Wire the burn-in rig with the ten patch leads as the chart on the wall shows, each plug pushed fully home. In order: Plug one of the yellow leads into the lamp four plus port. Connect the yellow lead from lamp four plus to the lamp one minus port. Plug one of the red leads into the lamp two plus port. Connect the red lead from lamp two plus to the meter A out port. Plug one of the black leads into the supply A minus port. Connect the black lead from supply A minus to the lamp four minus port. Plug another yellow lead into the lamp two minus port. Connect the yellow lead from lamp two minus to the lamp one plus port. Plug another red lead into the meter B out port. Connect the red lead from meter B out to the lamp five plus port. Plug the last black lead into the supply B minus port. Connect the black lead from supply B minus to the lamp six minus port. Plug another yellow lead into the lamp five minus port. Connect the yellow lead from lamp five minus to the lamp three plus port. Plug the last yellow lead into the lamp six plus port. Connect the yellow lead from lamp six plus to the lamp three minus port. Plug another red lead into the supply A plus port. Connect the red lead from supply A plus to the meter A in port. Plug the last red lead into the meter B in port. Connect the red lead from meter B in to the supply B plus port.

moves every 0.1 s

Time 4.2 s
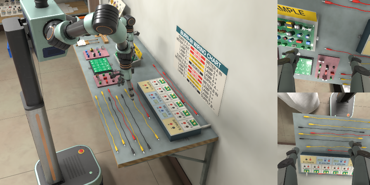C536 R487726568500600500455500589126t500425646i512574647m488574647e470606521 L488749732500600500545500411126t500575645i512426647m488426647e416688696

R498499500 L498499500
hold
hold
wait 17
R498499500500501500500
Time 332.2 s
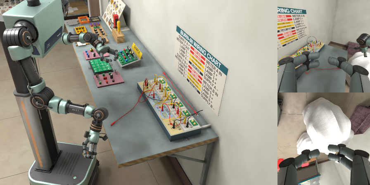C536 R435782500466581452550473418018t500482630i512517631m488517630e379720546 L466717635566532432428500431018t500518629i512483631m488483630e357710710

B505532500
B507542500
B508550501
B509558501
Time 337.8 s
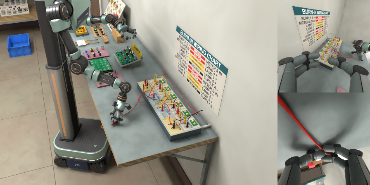C536 R465797580467581452550472418000t500494627i512507629m488501627e413719626 L494717716566532432428500430018t500518629i512483631m488483630e384710788

R499493500t500512492i500487494m500493497
R498486500t500510493i500489495
R498479500t500508495i500491497m500496499
R498478500t500505497i500494498m500499500
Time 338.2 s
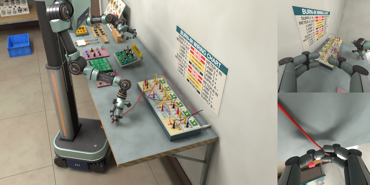C536 R465791581467581452550472418000t500494628i512506629m488500628e410720626 L494717715566532432428500430018t500518629i512483631m488483630e384710789

R499479500
R500485500i500493498
Rm500498499
hold
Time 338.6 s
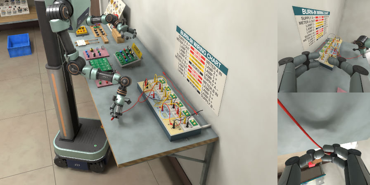C536 R465786580467581452550472418000t500493629i512506630m488500628e409720626 L494717715566532432428500430018t500518629i512483631m488483630e384710789

hold
hold
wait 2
R498499500
hold
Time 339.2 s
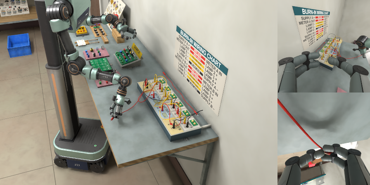C536 R465786580466581452550472418000t500493629i512506630m488501628e409720626 L494717715566532432428500430018t500518629i512483631m488483630e384710789

hold
hold
R501487503
R505474506
R513464512501501498500
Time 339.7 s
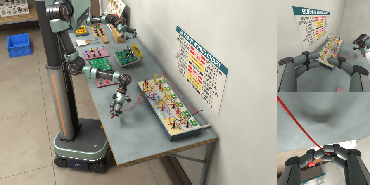C536 R466781582467581452550473418000t500493629i512506630m488501628e408721626 L494717715566532432428500430018t500518629i512483631m488483630e384710789

R520460519503502494500
R526460525509505486500t500507495i500493496m500497498
R530464528514507479500t500509494i500491495m500495498
R531470529517509475500t500510493i500490494m500494497
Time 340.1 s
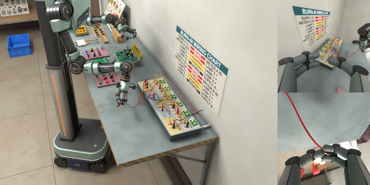C536 R476766591480591463540474412000t500493629i512506630m488500628e410720628 L494717716566532432428500430018t500518629i512483631m488483630e384710789

R531474530519510473500t500512492i500489494m500493496
R530479528519509474500t500513490i500487492m500492495
R530482529520509473500t500515489i500486492m500491494
R529486528520510474500
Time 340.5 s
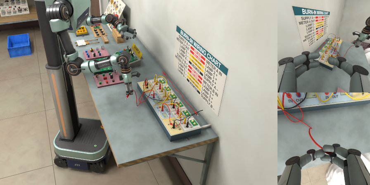C536 R491756604514598490520487403000t500494629i512506630m488499628e407720623 L494717715566532432428500430018t500518629i512483631m488483630e384710789

R528488528521510474500
R529490529522511474500
R528492529522511475500
R529495529521511475500
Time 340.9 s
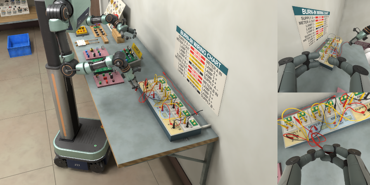C536 R504752617548587513504512401000t500494629i512506630m488498628e400721621 L494717715566532432428500430018t500518629i512483631m488483630e384710789

R529498529521512476500
R530502530522514476500
R529506531523515477500
R527515530522517478500
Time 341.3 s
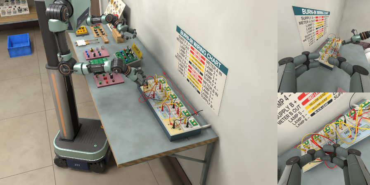C536 R517752629576560523495541409000t500494629i512506630m488498628e395723630 L494717715566532432428500430018t500518629i512483631m488483630e384710788

R525522528520518481500
R518530522515516486500
R511534514510511490500
R504534506505507495500
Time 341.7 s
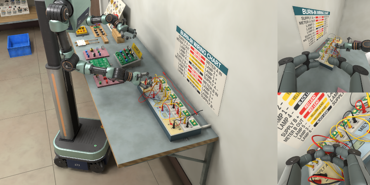C536 R526760638591539517489561421000t500494629i512506630m488498628e397723642 L494717716566532432428500430018t500518629i512483631m488483630e384710788

R500527501t500514490m500493495
R499514500t500512491i500488493m500494496
Rt500509494i500490496m500497498
Rt500507496i500492497m500498499
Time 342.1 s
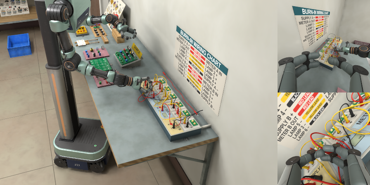C536 R527769639592536515488563423000t500494629i512506631m488499628e399723642 L494717715566532432428500430018t500518629i512483631m488483630e384710788

Rt500507495
Ri500492496
hold
R499502500500499498500
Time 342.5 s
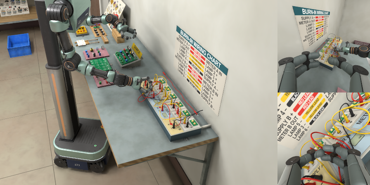C536 R527769639592536515487563423000t500493630i512506631m488499629e399723642 L494717716566532432428500430018t500518629i512483631m488483630e384710789

R500505500500499496500
R500506500
R500506500
R499507500
